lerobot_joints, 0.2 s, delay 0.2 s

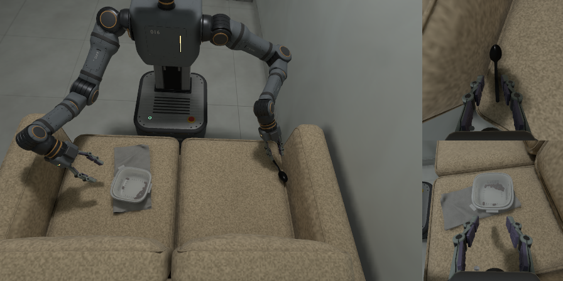R joints 47 21 69 58 -110 -71, 616 -233 124, 11 62 -78, 98 -18 0, 58. L joints -6 69 116 36 -81 43, 490 478 64, 41 40 -82, 35 -90 -26, 36. Torso joints 261. Camera 1029 100 1033, -52 9 -85, 2 100 9
{"right_j1.pos": 47.1, "right_j2.pos": 21.0, "right_j3.pos": 69.2, "right_j4.pos": 57.8, "right_j5.pos": -109.7, "right_j6.pos": -70.6, "right_grip.pos": 55, "left_j1.pos": -5.7, "left_j2.pos": 69.4, "left_j3.pos": 116.3, "left_j4.pos": 36.0, "left_j5.pos": -81.0, "left_j6.pos": 43.2, "left_grip.pos": 34, "t1.pos": 261.1}

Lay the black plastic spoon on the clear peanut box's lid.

{"right_j1.pos": 47.1, "right_j2.pos": 21.1, "right_j3.pos": 69.2, "right_j4.pos": 57.8, "right_j5.pos": -109.7, "right_j6.pos": -70.6, "right_grip.pos": 55, "left_j1.pos": -6.5, "left_j2.pos": 63.0, "left_j3.pos": 114.4, "left_j4.pos": 30.4, "left_j5.pos": -80.3, "left_j6.pos": 40.2, "left_grip.pos": 28, "t1.pos": 261.1}
